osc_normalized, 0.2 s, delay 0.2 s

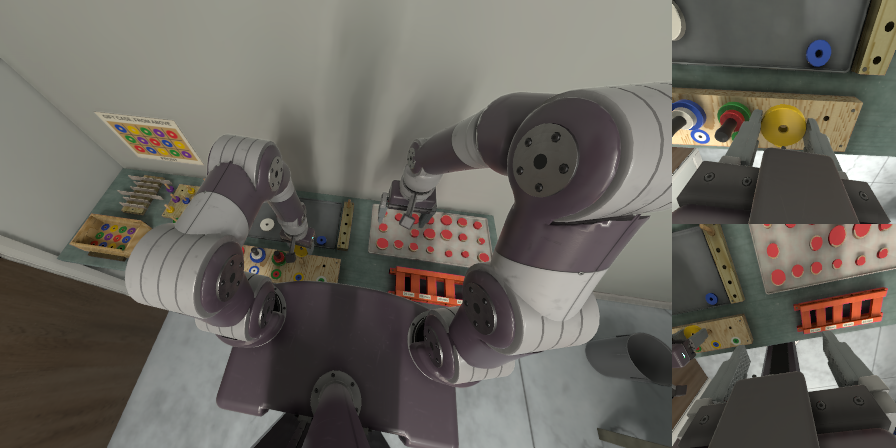R 345 -106 319, 0 0 -100, 0 -100 0, 94. L 311 176 104, -1 0 -100, -13 -99 0, 54. Base. Camera 6 11 875, 47 7 -88, 16 -99 0

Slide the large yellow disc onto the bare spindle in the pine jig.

[0.000, 0.000, 0.000, 0.000, 0.000, 0.000, -1.00, -0.069, 0.009, -0.031, 0.000, 0.000, 0.000, 0.07, 0.000, 0.000, 0.000]
